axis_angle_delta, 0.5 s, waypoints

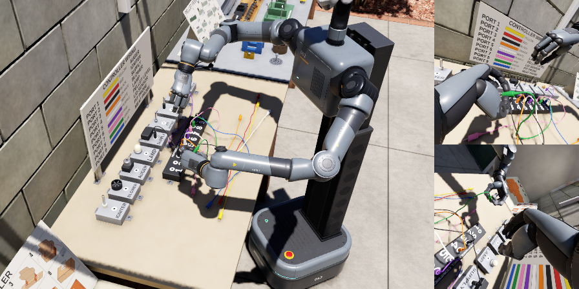R 608 -152 269, 28 -10 -95, 47 88 4, 25, tips 17 26 124, 25 68 125, 6 68 124, -13 40 67. L 612 19 180, -44 -76 -48, -83 54 -11, 0, tips 16 -34 107, 25 -55 109, 6 -45 64, -14 -43 57. Base. Camera 1090 1214 1361, -32 -67 -66, -91 41 3

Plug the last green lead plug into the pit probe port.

right position: -4.8 9.0 2.8; rotation: -0.58 -0.73 -0.36 13.9; gripper: 2.5; thumb: 0.0 0.0 0.0; index: 0.0 0.0 0.0; middle: 0.0 0.1 0.0; ring: 0.0 0.0 -0.1
left position: -4.1 -2.9 2.8; rotation: -0.90 0.35 -0.25 20.4; gripper: 0.0; thumb: 0.4 -1.1 -0.5; index: -0.1 0.9 -0.5; middle: 0.0 0.0 0.0; ring: 0.0 0.0 0.0
base: 0.0 0.0 0.0
